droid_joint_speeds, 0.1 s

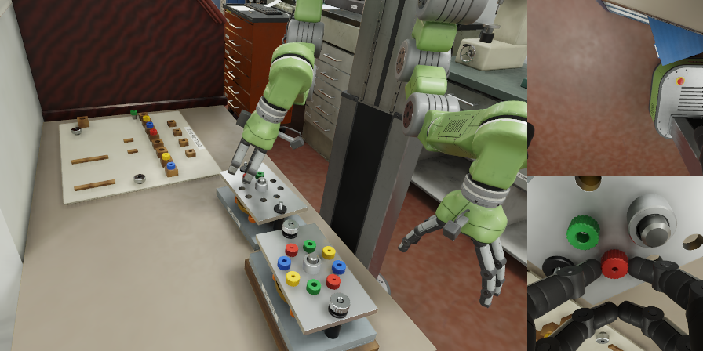R joints -41 9 41 68 92 153 102, 494 46 94, 25 -25 -94, 72 70 0, 18, tips 18 -17 146, 18 17 147, -18 9 143, -18 -5 143. L joints 44 -21 72 63 116 153 162, 358 467 72, 0 0 -100, 0 -100 0, 126, tips 18 74 147, 18 -74 147, -18 -74 147, -18 74 147. Torso joints 759. Base. Camera 914 590 520, -57 -63 -53, -77 64 7

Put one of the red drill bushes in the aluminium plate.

[0.00, 0.00, 0.00, 0.00, 0.00, 0.00, 0.00, 0.84, 0.000, -0.012, 0.001, 0.000, 0.013, 0.001, 0.000, 0.020, 0.003, 0.000, -0.012, 0.002, 0.00, 0.00, 0.00, 0.00, 0.00, 0.00, 0.00, 0.00, 0.000, 0.000, 0.000, 0.000, 0.000, 0.000, 0.000, 0.000, 0.000, 0.000, 0.000, 0.000, 0.000, 0.000, 0.000, 0.00]
